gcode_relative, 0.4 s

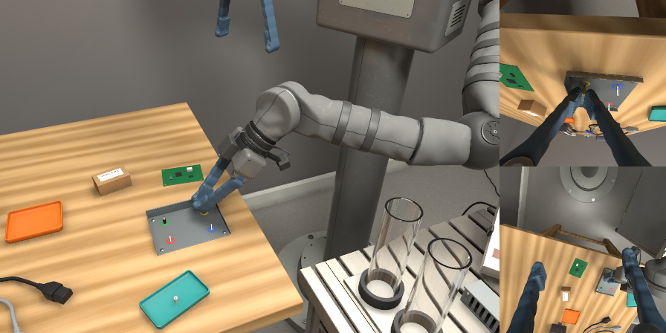R 396 -125 283, 0 0 -100, 0 100 0, 124. L 617 -47 30, 51 -39 -77, 59 81 -3, 4. Camera 1004 431 561, -60 -54 -59, -67 75 0

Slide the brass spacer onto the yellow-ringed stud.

T2 G91 G1 X-0.1 Y-0.1 Z-7.5 A0.0 B0.0 C0.0 S0.0
